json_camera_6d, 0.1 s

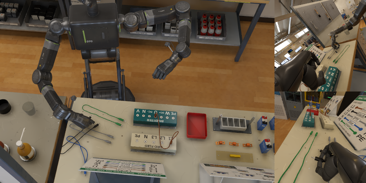R -299 179 1875, 20 17 97, 87 42 -25, 1, tips 18 34 106, 19 56 108, 7 43 67, -9 40 60, -21 39 54. L 118 -80 1777, -34 71 62, 68 -27 68, 10, tips 17 -29 106, 17 -65 108, 6 -43 74, -10 -40 66, -21 -39 60. Base. Camera 1716, 1 -53 -85
{"right": {"position": [-0.299, 0.179, 1.875], "rotation": [0.448, -0.892, 0.062, 0.871, 0.420, -0.253], "gripper": 0.001, "thumb": [0.018, 0.034, 0.106], "index": [0.019, 0.056, 0.108], "middle": [0.007, 0.043, 0.067], "ring": [-0.009, 0.040, 0.060], "little": [-0.021, 0.039, 0.054]}, "left": {"position": [0.118, -0.080, 1.777], "rotation": [-0.648, -0.652, 0.395, 0.684, -0.269, 0.678], "gripper": 0.010, "thumb": [0.017, -0.029, 0.106], "index": [0.017, -0.065, 0.108], "middle": [0.006, -0.043, 0.074], "ring": [-0.010, -0.040, 0.066], "little": [-0.021, -0.039, 0.060]}, "base": [0.000, 0.000, 0.000]}

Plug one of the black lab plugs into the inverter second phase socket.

{"right": {"position": [-0.299, 0.174, 1.867], "rotation": [0.447, -0.892, 0.061, 0.872, 0.420, -0.253], "gripper": 0.000, "thumb": [0.018, 0.042, 0.103], "index": [0.020, 0.049, 0.104], "middle": [0.007, 0.043, 0.064], "ring": [-0.009, 0.041, 0.058], "little": [-0.021, 0.040, 0.052]}, "left": {"position": [0.118, -0.079, 1.777], "rotation": [-0.648, -0.652, 0.394, 0.684, -0.270, 0.678], "gripper": 0.011, "thumb": [0.017, -0.029, 0.106], "index": [0.018, -0.065, 0.108], "middle": [0.006, -0.043, 0.074], "ring": [-0.010, -0.040, 0.066], "little": [-0.021, -0.039, 0.059]}, "base": [0.000, 0.000, 0.000]}
